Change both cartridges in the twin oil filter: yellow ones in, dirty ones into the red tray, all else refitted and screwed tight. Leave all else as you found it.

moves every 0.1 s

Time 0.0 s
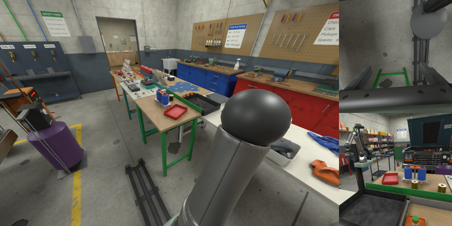C533 R584636352500600500416500446110e537529291

hold
B501500499
B504500497
B509500495
B514500492
B519500489
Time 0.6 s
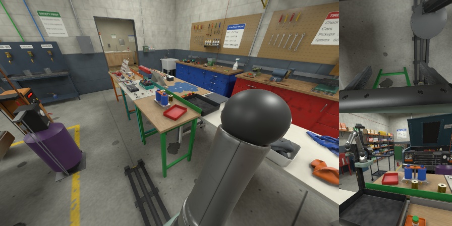C533 R584636352500600500416500446110e537529291

B523500486
B528501483
B532502481
B536502479
B540502476
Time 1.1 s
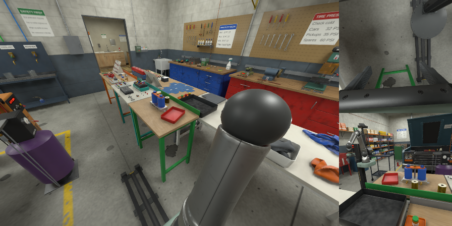C533 R584636352500600500416500446110e537529291

B544503474
B548505472
B551507470
B554508468
B558509466
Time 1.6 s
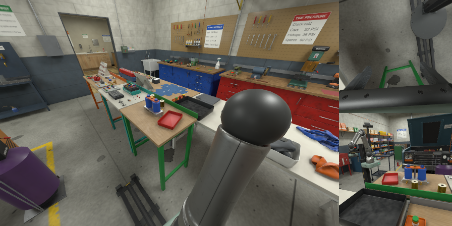C533 R584635352500600500416500446110e537529291

B561512465
B563515464
B565516462
B566518461
B567521460
